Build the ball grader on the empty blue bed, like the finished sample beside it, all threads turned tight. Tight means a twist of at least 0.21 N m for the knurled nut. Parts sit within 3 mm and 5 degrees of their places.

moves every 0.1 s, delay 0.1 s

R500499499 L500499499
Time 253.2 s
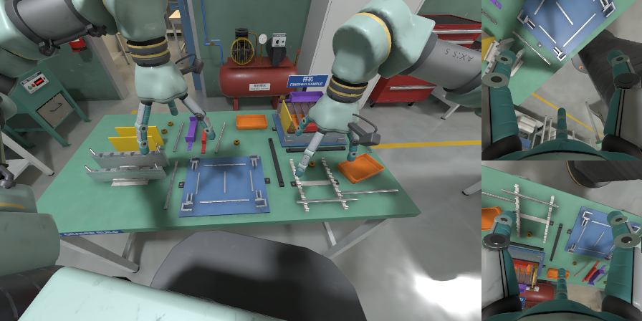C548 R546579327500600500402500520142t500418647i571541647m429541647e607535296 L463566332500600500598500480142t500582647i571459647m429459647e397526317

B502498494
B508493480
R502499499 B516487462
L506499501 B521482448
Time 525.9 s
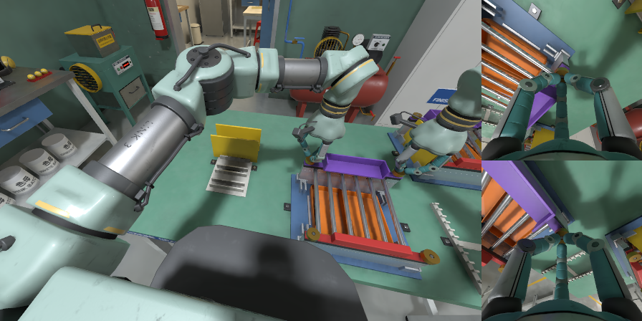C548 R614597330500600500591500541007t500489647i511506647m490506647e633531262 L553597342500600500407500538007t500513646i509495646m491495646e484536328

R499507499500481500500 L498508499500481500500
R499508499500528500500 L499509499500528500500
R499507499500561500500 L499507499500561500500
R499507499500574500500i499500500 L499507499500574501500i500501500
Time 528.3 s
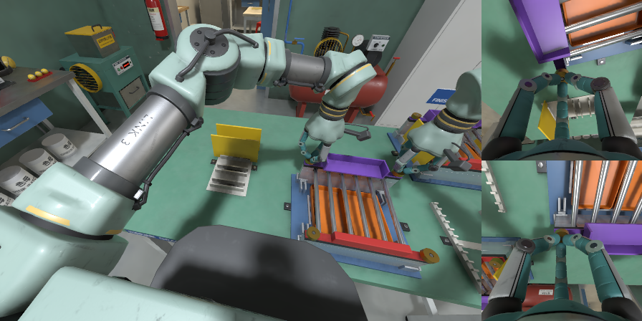C548 R615598330501600501431500573006t500488647i507506646m490504647e636544263 L554599343500600501495501400006t500514646i508494645m492497645e486529326

R498507499499550501500 L499506499499550501500
Ri504502501m498502501
R498507499500510501500i504501501 L498506499
Rt500498501m499502501
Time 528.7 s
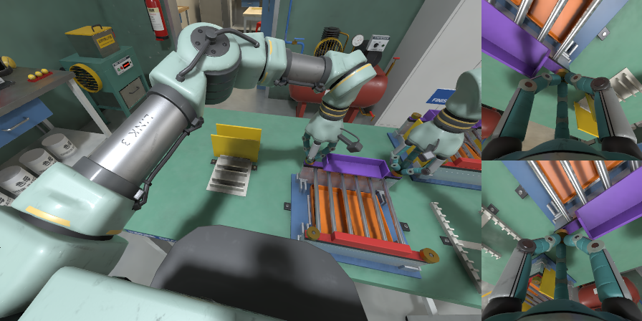C548 R615598330500600500478500598007t500489647i509508646m489505646e636546264 L554599343500600501444501417006t500514646i508494645m491497645e486528326

Ri503500501
Ri503499501
R498506500499500500500 Lt500499500
R498498499499484500500i503499501m500503501 L498498499499484500500i501500501
R498488499499461500500t500498501i503499501 L498488498499461500500t500500501i503499501m498497501e501497499
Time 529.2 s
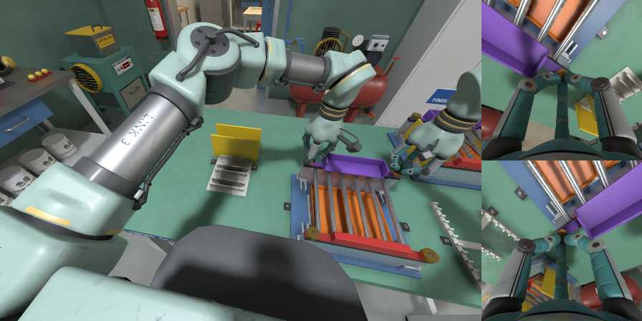C548 R615598330500600500478500598007t500489646i510507646m489505646e635546264 L554599343500600501444501417006t500514646i508494645m492497645e486528326

R498488499500441500500i503499501 L498487499499441500500t500501500i505498501m496497501e501500500
R498493499501431500500i500499500m501501500 L499493498500431500500m495497501e501502500
R498500497501427500500t500501500i498500500m501499500 L498500497501427500500e502506501
R499502498500426500500t500501499 L498503497501426500500t500498500i500501500m501501500
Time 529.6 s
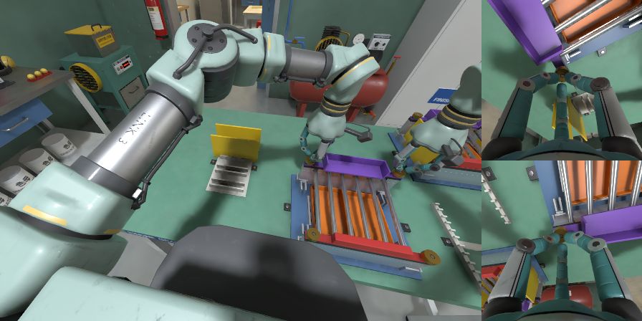C548 R614596329500600500424500565010t500487647i512506647m489507647e635542262 L553596342500600500505500400012t500515646i512493646m488493646e485528325

R500501499500426500500 L499501499501426500500t500497499i496503498m505503498
R500499500500426500500m500499499 L499500500500426499500t500499500i500500501m501500500
R499498499500426500500 L499499499500426499500t500497499i496502498m504502498
R498498499500426500500 L498499499500426499500t500490495i488507493m512507493
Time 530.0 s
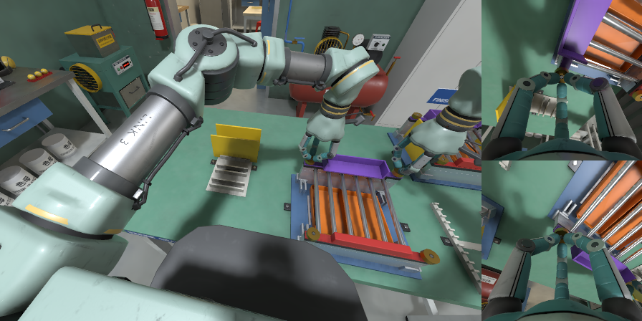C548 R614597330500600500400500497007t500488646i510506647m490506647e635541262 L553597342500600500571501430008t500513646i510494646m490494646e485529325

R498500499500426500500 L498500498500426500500t500501500i499500500m500501500
R498503499500428500500 L498503499500428500500t500497498i495503497m505503497
R499507499500460500500 L499508499500460500500t500504502i504497502m496498502
R499512499500505500500 L499513499500505500500t500498500i498501499m503501499
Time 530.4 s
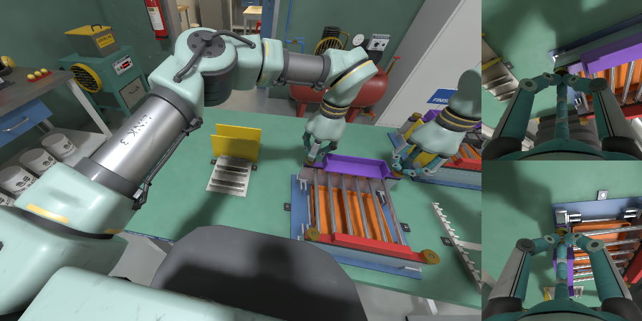C548 R614598330500600500443499418007t500488646i510506647m490506646e635538262 L553598342500600500599500515001t500510644i507496644m493497644e485530326

R499512499500545499500 L499513499500545500500t500494497i492504495m509505495
R499511499500566500500 L498511498500565501500t500491495i487507492m513507492
R499511500500573500500e500510503 L498511499500573501500t500493497i489506494m511506494
R500511500499575501500t500500501m500500501e500511503 L498510500500575501500i491505495m509505495
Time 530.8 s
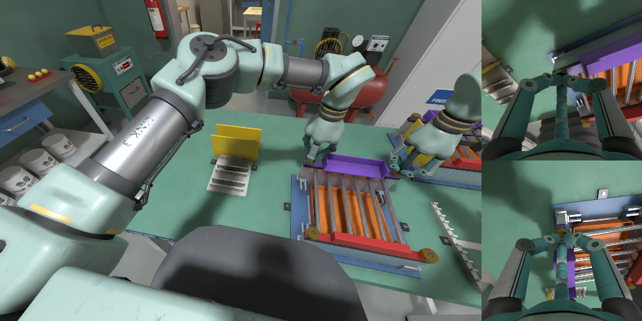C548 R615599331500600501414501449007t500488646i510505646m490506646e636541263 L554599343501600501596500473000t500508643i506497643m495497643e486531327

R500511499499575501500 L498510500500576501500t500499501i497501499m504502499
R500511499499576501500 L498510500500576502500t500501501i499500500m502500500
R500511498499576501500 L498510500500576502500
R500511498499576501500i499504501m497499501 L498510500500575502500
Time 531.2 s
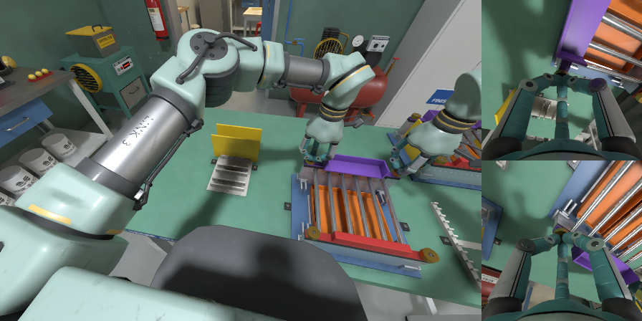C548 R615599331500600501405500530006t500489646i511503646m492507646e636543264 L554599343501600501543500410000t500508643i506496644m493498644e486530326

R500511498499576501500m497498501 L498511500500575501500
R499510498499575501500i499506502m496497502 L498510500500575501500t500500501m503500499
R500502498498559501500t500497502i499507502m495497502 L498501500500559501500t500503501i501500500m500499500
R499490498498536501500t500494502i501508502m493497502 L498489500500536501500t500510503i508496502m493494502
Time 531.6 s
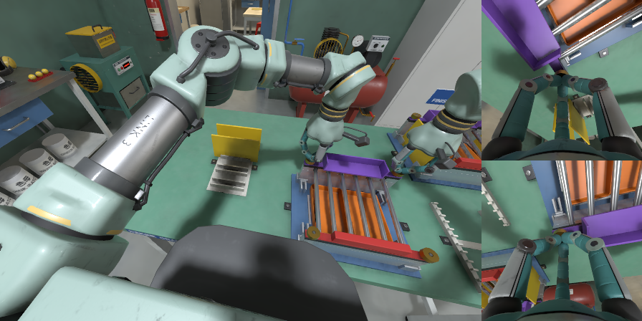C548 R615599331500600501459499591003t500491646i509503646m493508646e636546264 L554599343501600501462501407000t500508643i506495644m493498644e486529326

R500489498499501500500t500484502i510512502m484502502 L498487500500503501500t500516503i515493503m486491503
R499492498500470500500t500479501i516514501m478506501 L498490499500475500500t500516503i515492503m486491503
R498496497500448500500t500488499i512505499m489507499 L497495497500455500500t500509501i510495501m490494501
R498499497500437500500t500497499i506500499m497505499 L497499497500447500500
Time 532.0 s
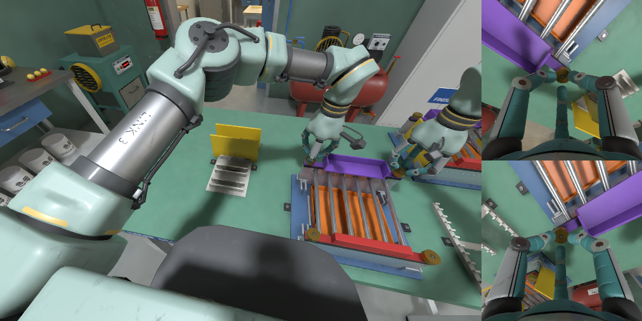C548 R614597329500600500458500591035t500473648i519516647m477509647e635544262 L553597342500600500460500408030t500524647i520489647m481489647e485526324

R499499499500434500500 L498500499500444500500
R499499500500433500500i500498500m502501500 L499500500500443500500
R499499500500433500500t500501500 L499500499500443500500e501506501
R498499499500433500500 L499499499500443499500
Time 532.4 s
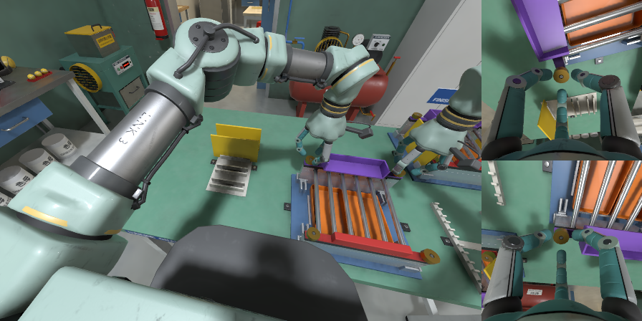C548 R614597330500600500407500537037t500473647i523514647m477513647e635542262 L553597342499600500523500403035t500526647i522487646m477487646e485527325

R498499498500448500500 L498499498501456499500
R498500499501468500500 L498500499501474500500
R499504499 L498505499500489500500
R499509499 L499510499
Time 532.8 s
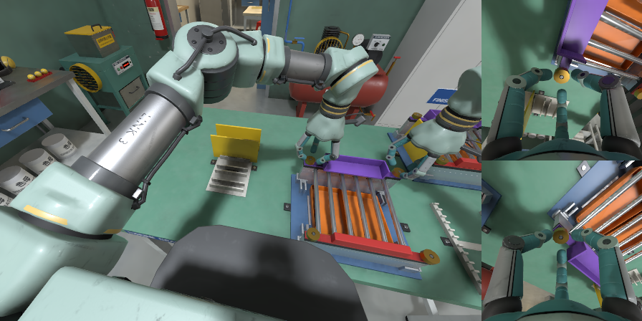C548 R614597329500600500401500485036t500474647i522513647m477513647e635541262 L553597342500600500563500422035t500526647i522487646m477487646e485528325

R499511499 L499512499
R499510499 L499510499
R499506499 L499506499
hold
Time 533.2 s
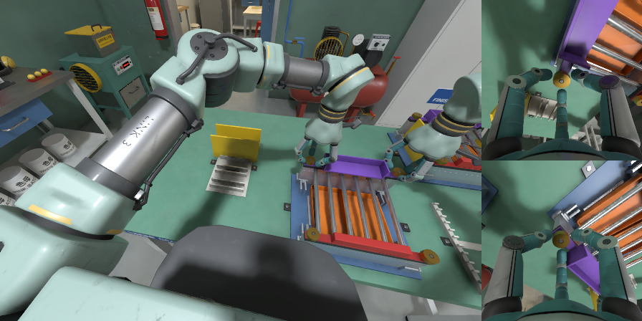C548 R614601329500600500402500482036t500474647i522513647m477513647e635543262 L553601342500600500565500424035t500526647i522487646m477487646e485531326

hold
hold
Rt500506500i495497500m505497500 Lt500495500i495503500m505502500
Rt500505500i497498500m503499500 Li491505500m509505500
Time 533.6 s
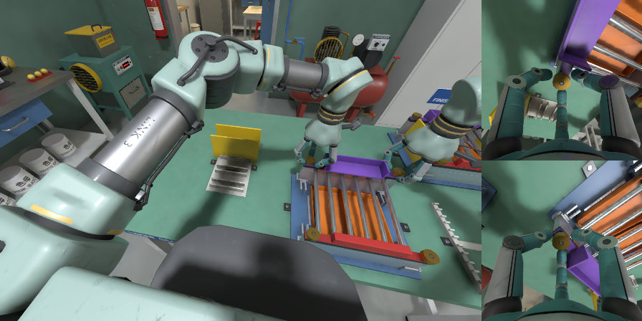C548 R614602329500600500402500482034t500475647i522513647m478512647e635543262 L553602342500600500565500424034t500525647i522488646m478487646e485531326

Rt500508497i490494496m510494496 Lt500495500i494503500
R499498499t500515493i481489490m519489490 Lt500494500i496502500m501501500
Rt500522488i474485482m527485482 L498499498t500493497i492504496m508505496
Ri476486483 Lt500485493i481511489m519511489
Ri476486484 Lt500479488i474515482m527515482
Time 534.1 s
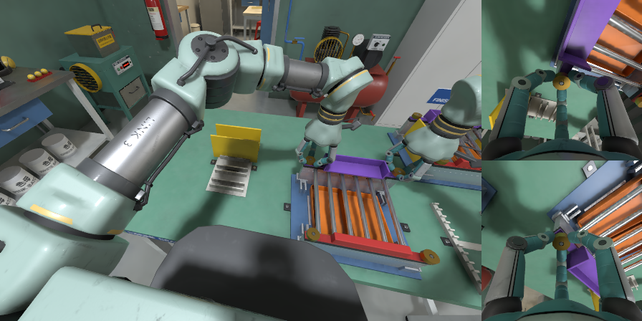C548 R614602329500600500402500482022t500480645i516509645m483509645e635543262 L553602342500600500565500424024t500520647i517490647m482490647e485531326

Rm524486484 Lt500484492i480512487m521512487
Lm520511488
hold
R499497498500504500500 L498498499500503500500i479511488
R499497498500514500500 L498498499500513500500
R499497499500524500500 L498498499500524500500
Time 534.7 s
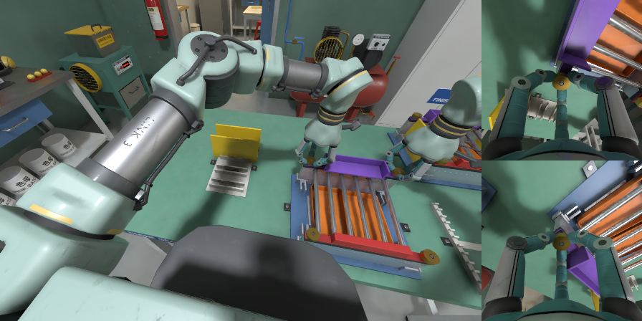C548 R614602329500600500402500482022t500480645i516509645m484509645e635543262 L553602341500600500564500423023t500519646i517491646m483490646e485531326

R499497499500531499500 L498498499501531500500
R499497499500534499500e498502505 L498498499501534500500t500484492i480514487m523509487
R498497499500535500500t500517491i477491486m520484486 L498498498500535500500t500482491i478517485m527509485
R498497499500535500500t500518490i473492484m521480484 L498498499500535500500t500480489i476519482m530509482
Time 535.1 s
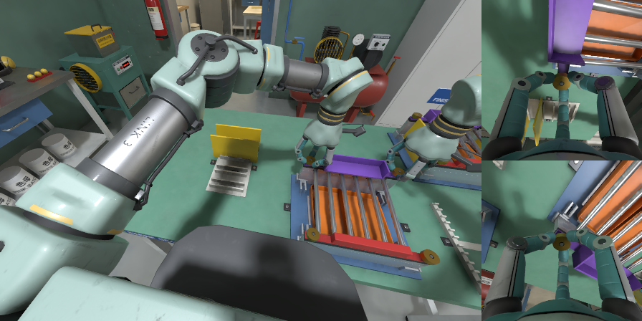C548 R614602329500600500401500513022t500481645i518506645m486513645e635544262 L553602341500600500539500408022t500519646i515488646m481494646e485530326

R499497499500535500500i472494484m519478484 L498498499500535500500t500479489i475521481m531509481
R499497498500532500500i471495484 L498498499500532500500m532508481
R498497499500522500500i471496484m518476484 L498498499500522500500i477523481m532507481
Ri470497484 Lt500480489m533506481
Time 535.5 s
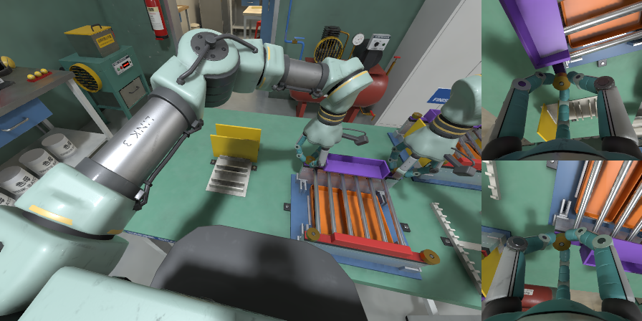C548 R614602329500600500415500553021t500481644i518504644m487514645e635545262 L553602341500600500497500400022t500518646i514487646m481495646e485530325

R499497499i470498484m517474483 Li478524481m533504481
hold
Ri469500484m517473483 Li478526481m534503481
R499498499500500500500 L498499499500500500500
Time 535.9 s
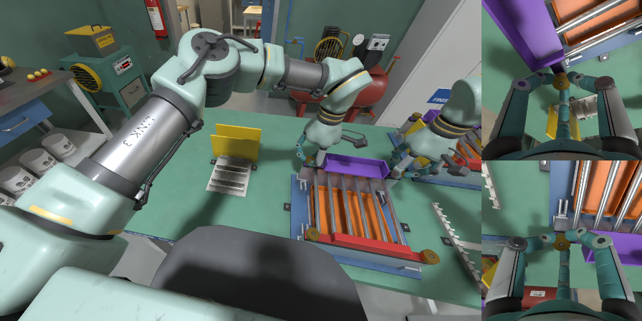C548 R614602329500600500418500557021t500481645i518504644m487514645e635545262 L553602342500600500491500400022t500518646i514487646m481495646e485530325

Rt501518491i469501484m516472483
Li479526480m534502481
Rt501518491i469502484m516471482
Lt499480489i479527480m534501481
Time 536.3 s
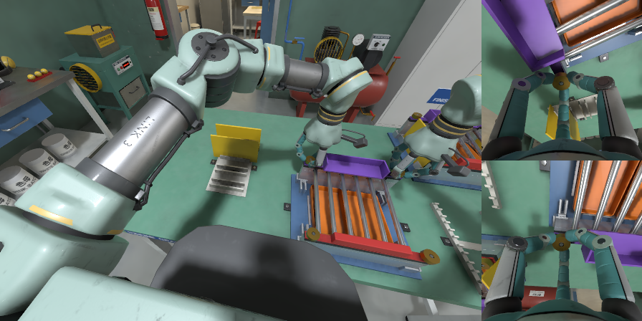C548 R614602329500600500418500557021t500481645i518505644m486513645e636546262 L553602342500600500492500400021t500518646i515487646m482494646e485530326

Rt501513494i477497489m516481488 Lt500486493i483520487m525505487
Rt500504499i493500498m504494498 Lt500496498i494506497m508501497
Rt500499500i501500500m500501500 Lt500501500i500499500m499500500
Rt500498500i502501500m498501500 Lt500502500i501499500m498499500
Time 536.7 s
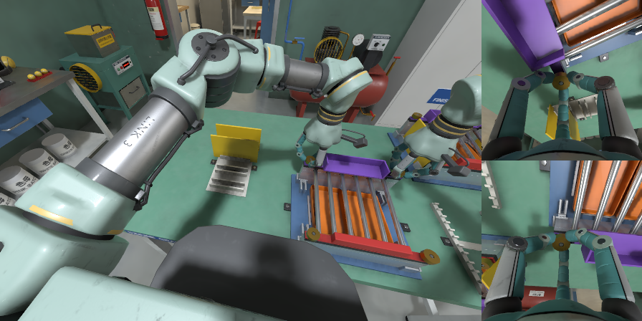C548 R615602329500600500418500557023t500480645i518505645m485514645e636545262 L553602342500600500492500400023t500519646i516487646m482494646e485530326

Rt500498500 Lt500503500i502499500m497498500
Lt500504500i503499500m497497500
Ri500501500 Li503499500
Li503499500
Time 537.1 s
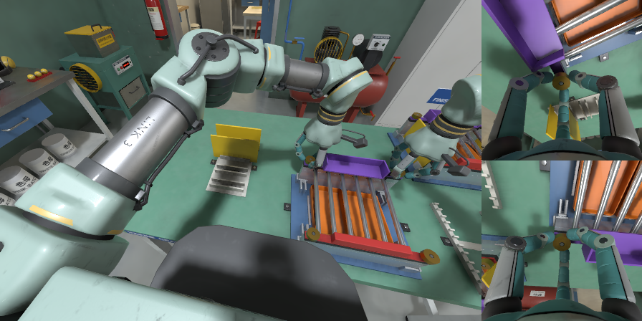C548 R615602329500600500418500557027t500478645i521505645m484515645e636545262 L553602342500600500491500400030t500523646i518485647m478492646e485530326

R498495499 L499495499t500501500i503501500m500497500
R498483499 L499483499t500501500
R496469500500496500500t500498501i499506501m496497501 L496471501500496500500t500500501i501503500m501497500
R487460502500482500500t500502500i494502499m502494499 L486464507500482500500t500495498i493506497m508503497
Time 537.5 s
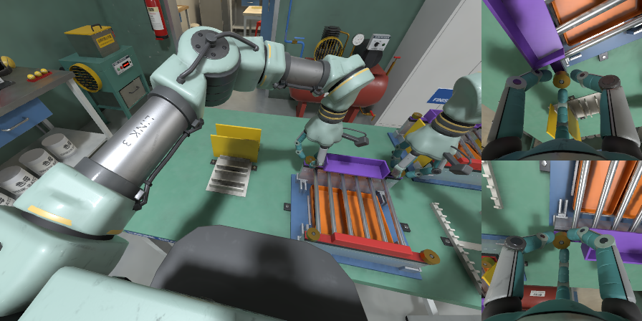C548 R614598329500600500418500557028t500478645i520507645m483514645e635543262 L553598342499600500492500400034t500525646i521486647m478489646e485528325

R477460505500465500500t500508497i488497495m509491495 L475465515500465500500t500497500i498503500m503500500
R466467508500449500500t500499501i501502501m498500501 L465472523500450499500t500493498i492505497m508504497
R460476510500439499500t500502499i497499499m503498499 L460480528501441499500t500487495i484509492m515508493
R457484511500434499500t500496502i506504503m494503503 L457487530500437500500t500499500i497502499m502501500
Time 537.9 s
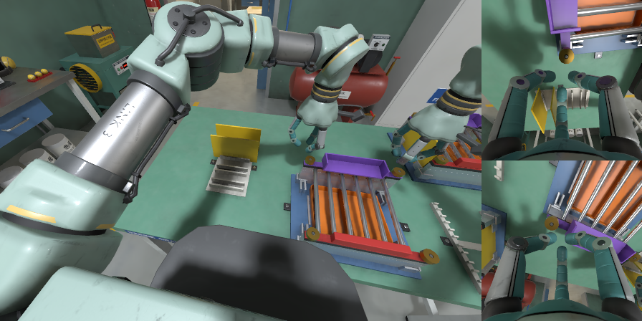C548 R605587332500600500401500511021t500480645i515509644m485509645e632536267 L544589349500600500539500408014t500516644i512493643m487493643e477522327

R457489511500432500500i504502502 L457490531500435500500t500506503i507496504m494496504
R457492511500432500500m496502502 L457494531500434500500t500509504
R457496510500432500500 L457496530501434500500i507496503
R457499510500433500500 L457499530500434500500
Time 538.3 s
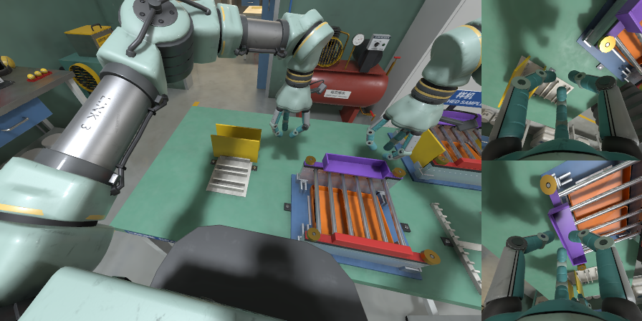C548 R592584336500600500421500438027t500478646i519511646m482511646e626531275 L530586359500600500591500460026t500522647i518490647m482489647e466520329

R460502509500438500500 L456502530500434500500
R469507507500451500500 L456505531500434500500
R478509505500465501500 L457507531500434500500
R488508502501481501500 L457509530501434500500
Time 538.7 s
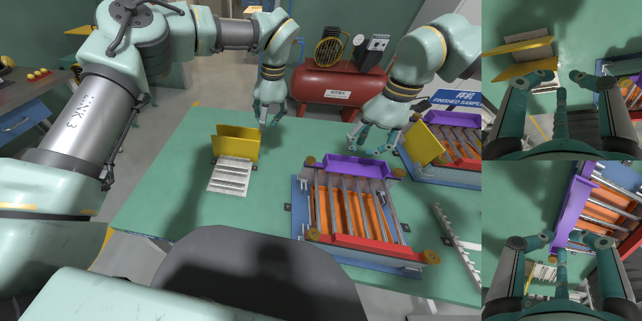C548 R581586339501600500471500404027t500478646i519511646m481511646e621529281 L516588370500600500594500534028t500522647i519489647m482489647e457522331

L457512530501435500500
L458515529500437500500
R499498499500499500500 L461516527500442500500
L469517521500454500500
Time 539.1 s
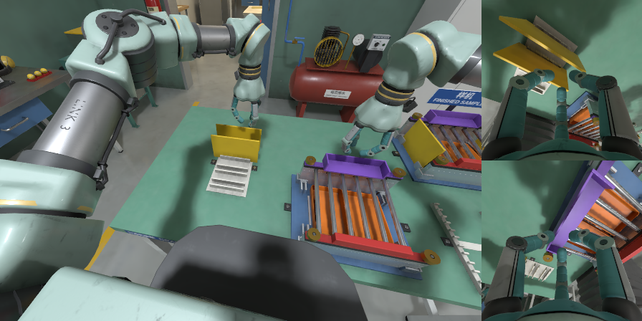C548 R580588339500600501479500402027t500478646i519511646m481511646e621530281 L503593380500600500548500588028t500522647i519489647m482489647e449527333

L479516514501468500500
L489511506501482500500
L495505502
L498501499500498500500
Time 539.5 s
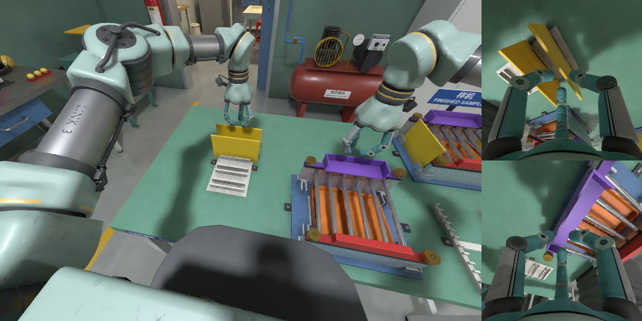C548 R580587339500600500479500402027t500478646i519511646m481511646e621530281 L498597384500600501521499598028t500522647i519489647m482489647e447530334

hold
R499499499
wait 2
L499509498500499500500
L499519497
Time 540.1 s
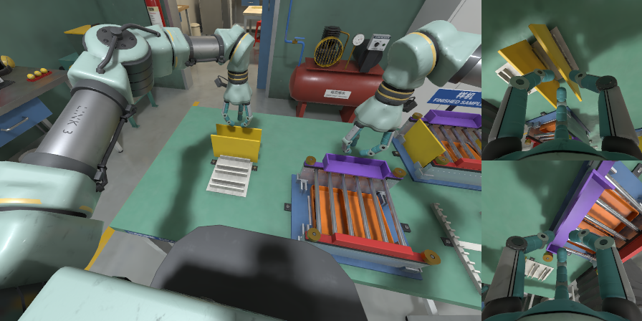C548 R580588339500600500479500402027t500478646i519511646m481511646e621530281 L498598384500600500521500598028t500522647i519489647m482489647e447530334

L499526497
L499525498
L499517498
hold
